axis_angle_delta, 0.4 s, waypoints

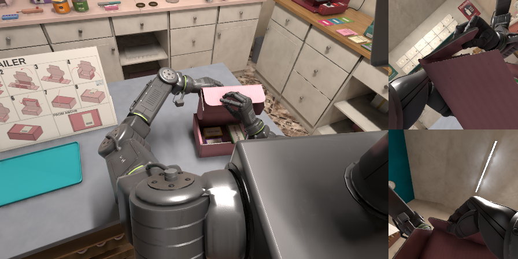R 498 25 216, 69 72 3, -6 1 100, 0, tips 11 32 104, 18 40 105, 1 43 105, -13 44 103, -24 43 93. L 586 27 146, 6 -56 -83, -9 82 -56, 42, tips 12 -12 105, 18 -66 106, 3 -67 105, -10 -67 102, -23 -69 91. Base. Camera -29 213 685, 65 -12 -75, -13 -99 5

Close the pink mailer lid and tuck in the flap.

right position: 0.3 -0.1 -0.7; rotation: 0.25 0.91 0.32 1.5; gripper: 0.0; thumb: 0.7 4.0 -2.7; index: -0.3 -2.2 -1.3; middle: 0.3 -1.1 -0.6; ring: 0.5 -1.2 -0.6; little: 0.4 -0.6 -0.3
left position: 0.0 -0.2 -0.1; rotation: 0.04 0.19 -0.98 0.5; gripper: 4.1; thumb: 0.0 0.0 0.0; index: -0.1 0.0 0.0; middle: 0.0 0.1 0.0; ring: 0.0 0.0 0.0; little: 0.0 0.0 0.0
base: 0.0 0.0 0.0
